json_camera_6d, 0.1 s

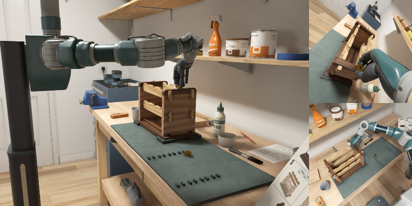R 120 -85 1226, 0 98 20, -30 -19 93, 20, tips 16 30 124, 21 66 125, 3 65 125, -12 60 122, -28 61 109. Base. Camera 448, 1 -98 -21
{"arm": {"position": [0.120, -0.085, 1.226], "rotation": [-0.953, 0.062, -0.295, -0.301, -0.188, 0.935], "gripper": 0.020, "thumb": [0.016, 0.030, 0.124], "index": [0.021, 0.066, 0.125], "middle": [0.003, 0.065, 0.125], "ring": [-0.012, 0.060, 0.122], "little": [-0.028, 0.061, 0.109]}, "base": [0.000, 0.000, 0.000]}

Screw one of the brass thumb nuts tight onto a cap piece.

{"arm": {"position": [0.119, -0.086, 1.227], "rotation": [-0.989, 0.027, -0.144, -0.146, -0.199, 0.969], "gripper": 0.006, "thumb": [0.020, 0.070, 0.103], "index": [0.020, 0.040, 0.114], "middle": [0.004, 0.050, 0.119], "ring": [-0.012, 0.060, 0.122], "little": [-0.028, 0.061, 0.109]}, "base": [0.000, 0.000, 0.000]}
